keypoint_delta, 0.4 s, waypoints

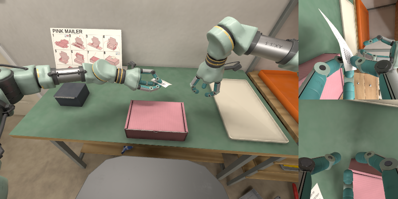R 226 376 414, 8 98 17, -42 19 -89, 30, tips 0 -23 146, 20 12 147, -20 12 146. L 39 372 450, 93 35 12, 28 -88 37, 0, tips 0 12 146, 4 0 146, -6 -2 146. Base. Head 4 46. Camera 534, 0 72 69, 100 0 0

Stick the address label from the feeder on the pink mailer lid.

R500500500499501496503499504t500500500i500500499m500499500 L533510507505486493506487494t500492496i486505491m514506491 E500500
